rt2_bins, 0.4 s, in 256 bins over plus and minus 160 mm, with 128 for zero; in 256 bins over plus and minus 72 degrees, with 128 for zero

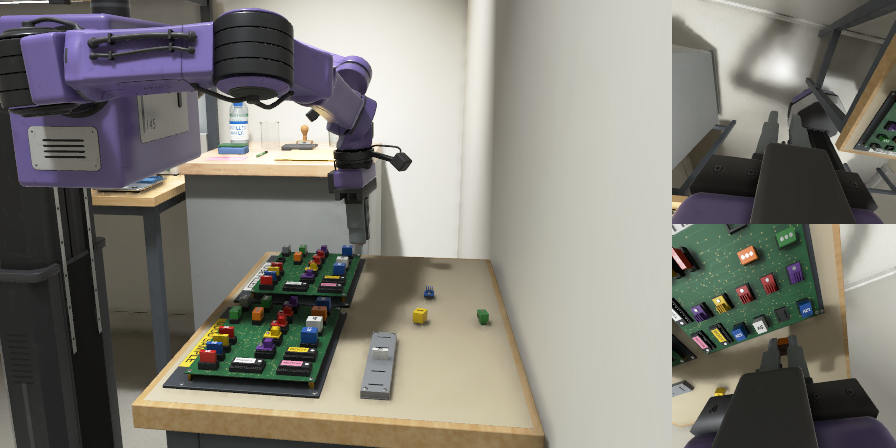R 451 49 72, 6 3 -100, 17 98 4, 14. L 402 365 127, 0 0 -100, 0 -100 0, 19. Base. Camera 560 -996 357, -14 96 -24, 99 14 -1

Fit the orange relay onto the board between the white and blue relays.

0 117 131 109 128 128 136 255 128 128 128 128 128 128 205 128 128 128
